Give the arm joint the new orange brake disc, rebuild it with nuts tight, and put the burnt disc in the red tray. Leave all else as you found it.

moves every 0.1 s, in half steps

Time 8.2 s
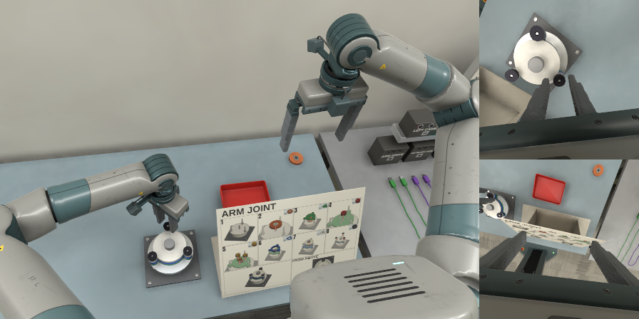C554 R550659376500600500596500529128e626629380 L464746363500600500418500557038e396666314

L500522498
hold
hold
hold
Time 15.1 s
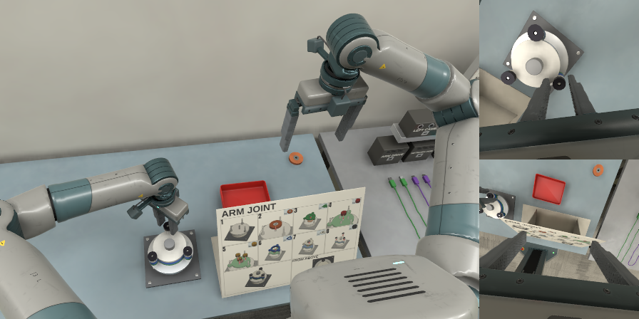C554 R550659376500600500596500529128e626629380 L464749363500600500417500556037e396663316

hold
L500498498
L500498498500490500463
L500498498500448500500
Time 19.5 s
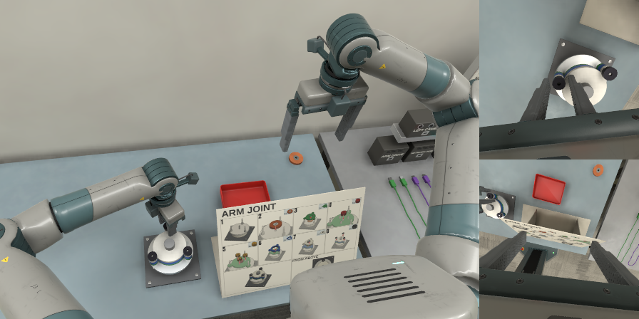C554 R550659376500600500596500529128e625629380 L464749363500600500553500415037e396675312

L500498498500644500500
L500498498500644500500
L500498498500644500500
L500498498500644500500
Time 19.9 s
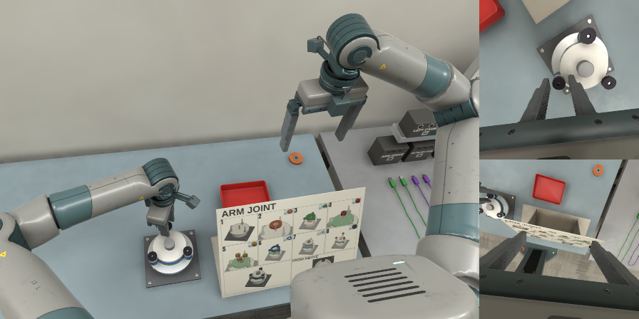C554 R550659376500600500596500529128e626629380 L464748363500600500481500402037e396671313

L500498498500644500500
L500498498500644500500
L500498498500644500500
L500498498500644500500e503478509
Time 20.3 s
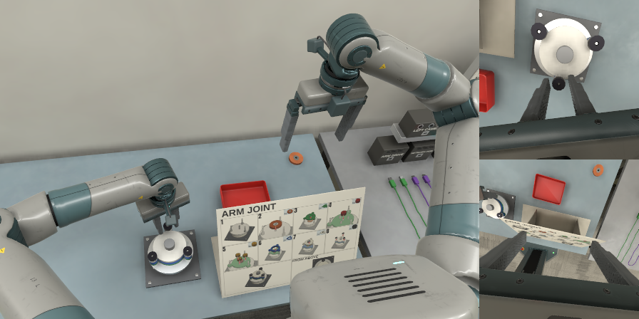C554 R550659376500600500596500529128e626629380 L464749363500600500409500459037e396668314

L500498498500644500500
L500498498500644500500
L500498498500642500500
L500496498500610500500
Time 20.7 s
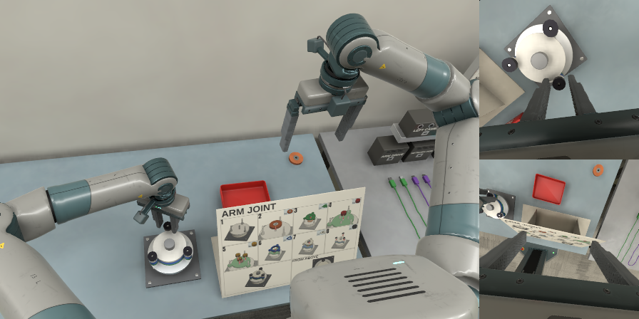C554 R550659376500600500596500529128e626629380 L464748363501600500409500541037e396664315

L500498498500564500500
hold
hold
hold
hold
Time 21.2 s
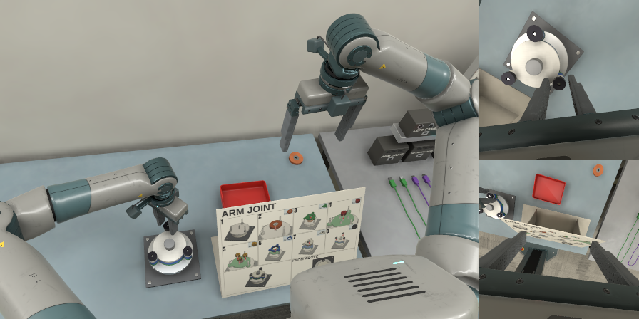C554 R550659376500600500596500529128e626629380 L464748363500600500418501557037e396663315

L500498498500452502463e503500505
L500498498500406502500
L500498498500370500500
L500498498500360500500
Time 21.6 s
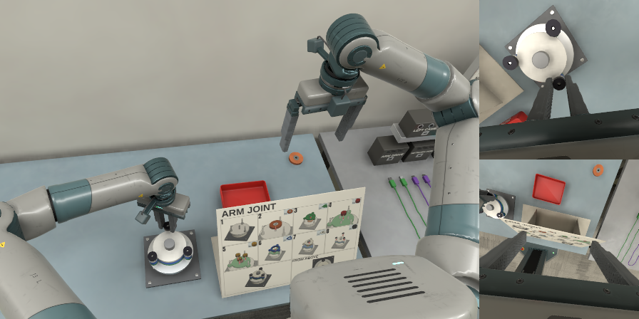C554 R550659376500600500596500529128e625629380 L464748363500600500402500518024e396664315

L500498498500356500500
L500498498500356500500
L500498498500356500500e501518496
L500498498500356500500
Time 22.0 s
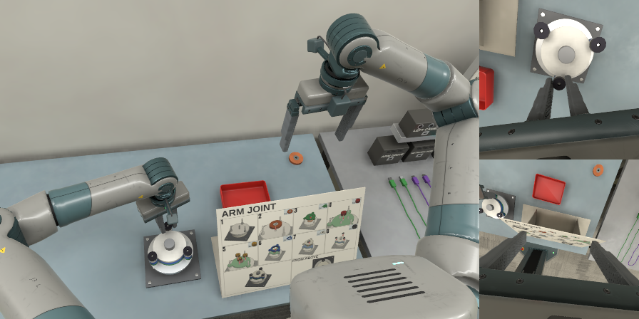C554 R550659376500600500596500529128e625629380 L464748363500600500422500438024e396668314

L500498498500356502500
L498498498500354502500
L498498498500354500500
L498498498500356500500
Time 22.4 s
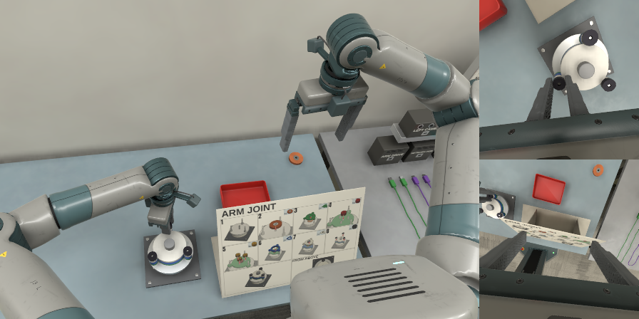C554 R550659376500600500596500529128e626629380 L464748363500600500496500400024e396672313

L498498498500356500500e503520496
L498498498500356500500
L499498496500356500500
L499498496500356500500
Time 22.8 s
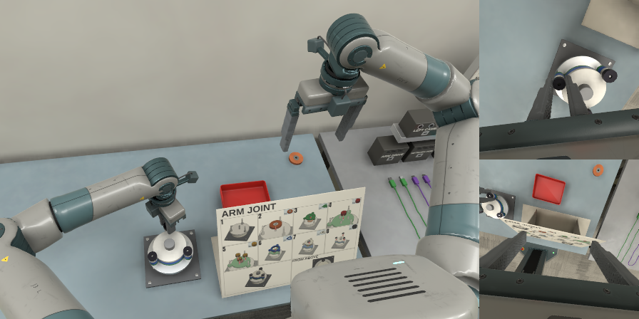C554 R550659376500600500596500529128e626629380 L464748363500600500573500431024e396675312

L499498496500356500500
L501498496500356500500
L501498496500356500500e507524497
L501498496500356500500
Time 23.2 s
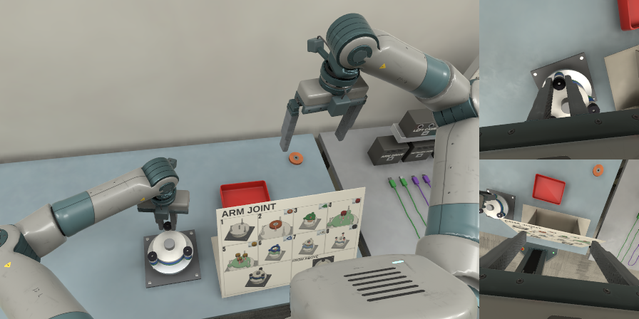C554 R550659377500600500596500529128e626629380 L464748363500600500600500510024e397680311

L501498496500356500500
L501498496500356500500
L501498496500356500500
L501498496500356500500e509528495
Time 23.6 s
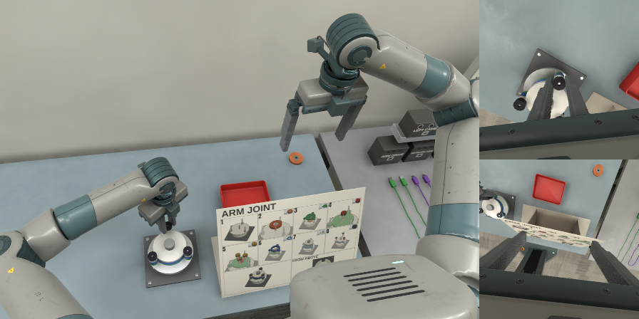C554 R550659377500600500596500529128e625629380 L464748363500600500558500582024e398685310

L501498496500358500500
L501498496500394500500
L501498496500444500514
L501498496500516500513
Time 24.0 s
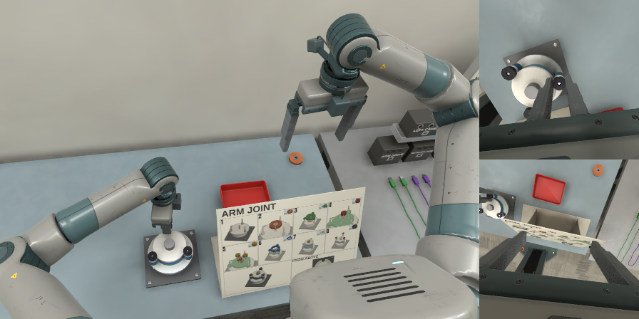C554 R550659376500600500596500529128e626629380 L464748363500600500496500600026e399689309

L500498498500578500500
L500498498500620500500
L500498498500638500500
L502498498500644500500
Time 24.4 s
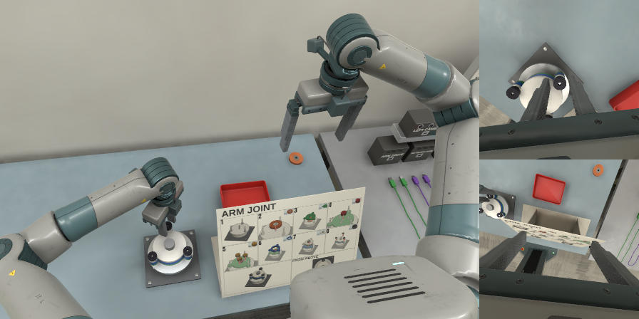C554 R550659376500600500596500529128e625629380 L464748363500600500541500591037e398686310

L502498498500644498500e492466509
L500498498500644498500
L500498498500644498500
L500498498500644500500
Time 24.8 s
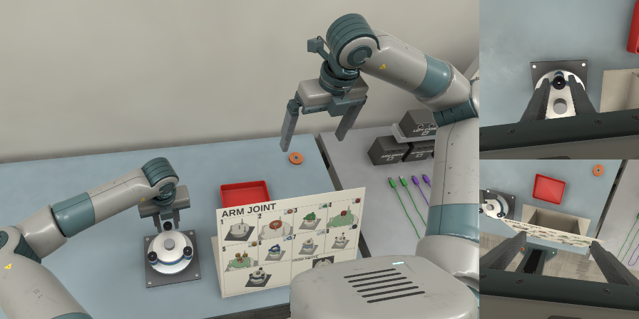C554 R550659376500600500596500529128e625629380 L464748363500600500598500519037e397680311

L500498498500644500500
L500498498500644500500
L500498498500644500500
L498496498500644498500e495470505
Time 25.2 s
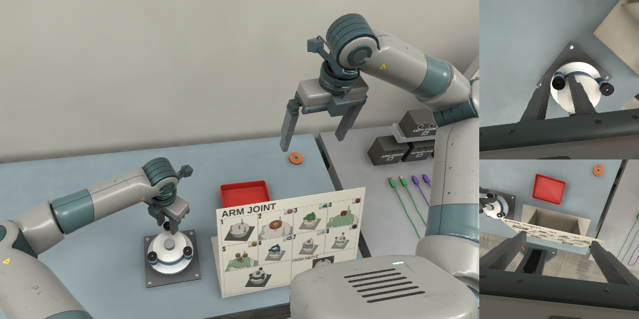C554 R550659376500600500596500529128e625629380 L464748363500600500585500447037e397676312

L500498498500644498500
L500498498500644500500
L500498498500644500500
L500498498500644500500
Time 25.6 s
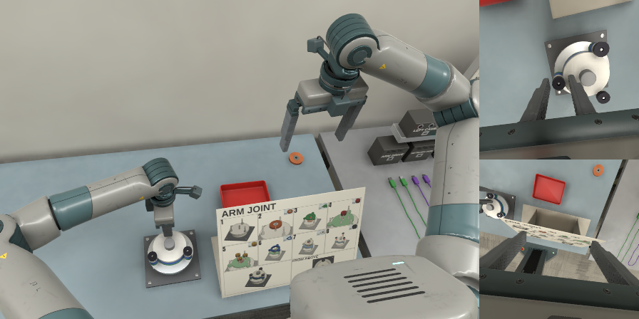C554 R550659376500600500596500529128e625629380 L464748363500600500515500401037e396672313

L500498498500644500500
L500498498500644500500e501476508
L500498498500644500500
L500498498500644500500
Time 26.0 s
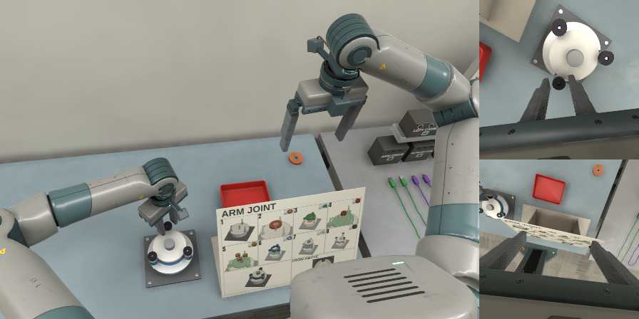C554 R550659376500600500596500529128e625629380 L464748363500600500428500431037e396668314

L500498498500644500500
L500498498500644500500
L500498498500644500500e505480509
L500498498500644500500
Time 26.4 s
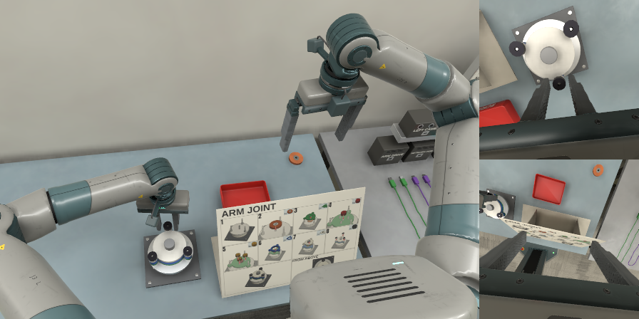C554 R550659376500600500596500529128e625629380 L464748363500600500400500510037e396665315

L500498498500614500500
L500498498500568500500
hold
hold
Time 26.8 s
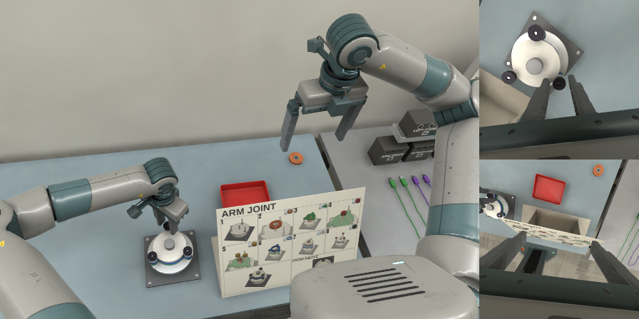C554 R550659376500600500596500529128e625629380 L464748363500600500417500556037e396663315

hold
hold
L500498498500452500463
L500498498500406500500
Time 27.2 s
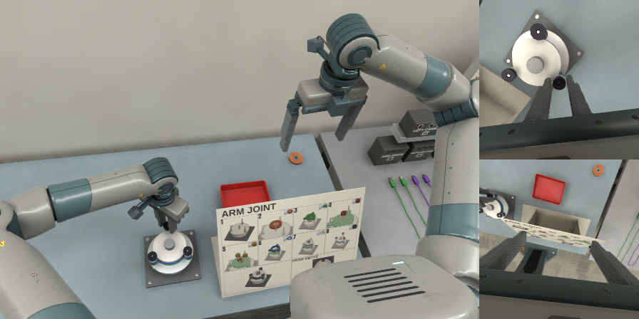C554 R550659376500600500596500529128e625629380 L464748363500600500411500545025e396663315

L500498498500370500500e504514501
L500498498500360500500
L500498498500356500500
L500498498500356500500
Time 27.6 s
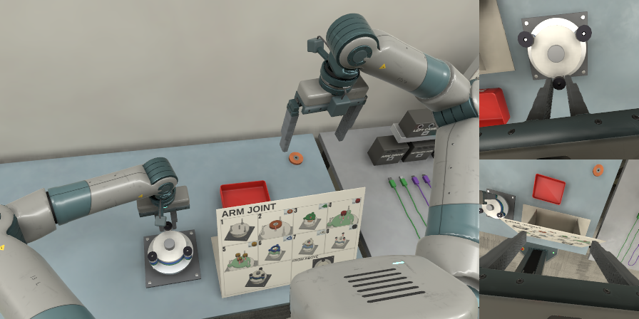C554 R550659376500600500596500529128e626629380 L464748363500600500403500476025e396665315

L500498498500356500500
L500498498500356500500
L500498498500356500500
L500498498500356500500e504520499
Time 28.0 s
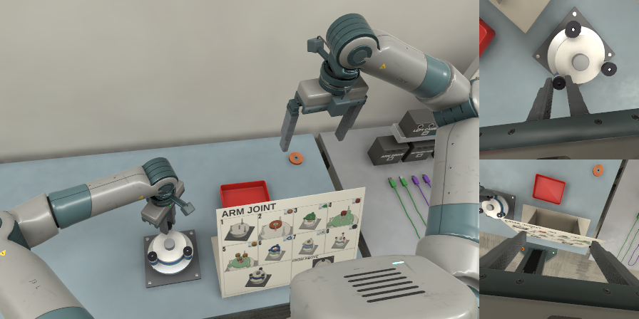C554 R550659376500600500596500529128e626629380 L464748363500600500464500407025e396670313

L500498498500356500500
L500498498500356500500
L500498498500354500500
L500498498500354500500
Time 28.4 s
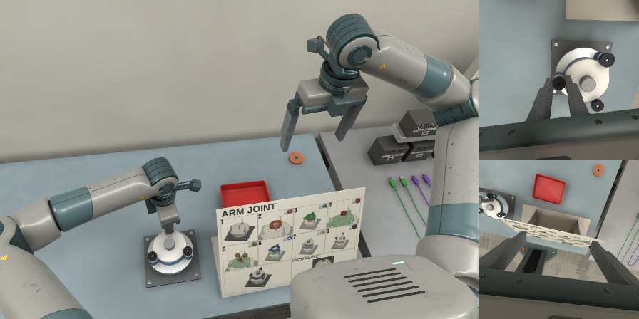C554 R550659376500600500596500529128e626629380 L464748363500600500547500412025e396673313

L501498496500356500500e505522497
L501498496500356500500
L501498496500356500500
L501498496500356500500
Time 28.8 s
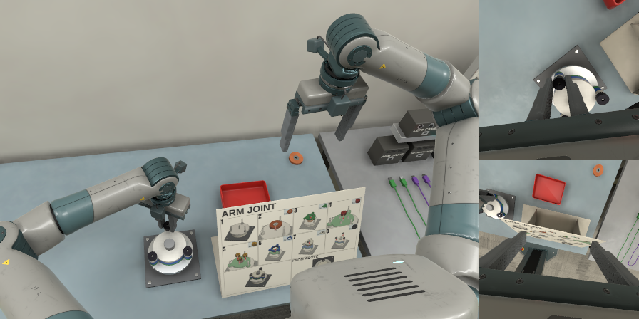C554 R550659376500600500596500529128e626629380 L464748363500600500595500468025e397678312

L501498496500356500500e503524494
L501498496500356500500
L501498496500356500500
L501498496500356500500
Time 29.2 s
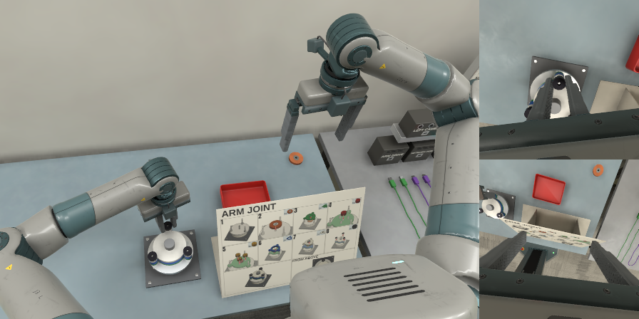C554 R550659377500600500596500529128e626629380 L464748363500600500581500559025e398682311

L501498496500356500500
L501498496500356500500
L500498498500358500500e509528495
L500498498500394500500
